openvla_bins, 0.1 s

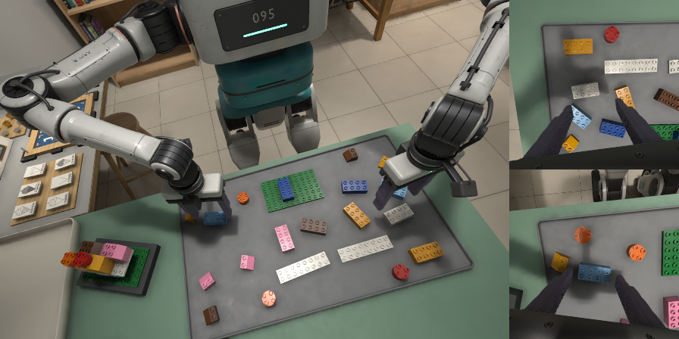R -113 116 707, 15 52 84, 99 -7 -13, 80. L 325 62 610, 14 52 84, -93 37 -7, 79. Base. Camera 1470, -15 -52 -84

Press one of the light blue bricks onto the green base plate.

128 128 128 128 128 128 159 137 129 124 127 128 126 158 128 128 128
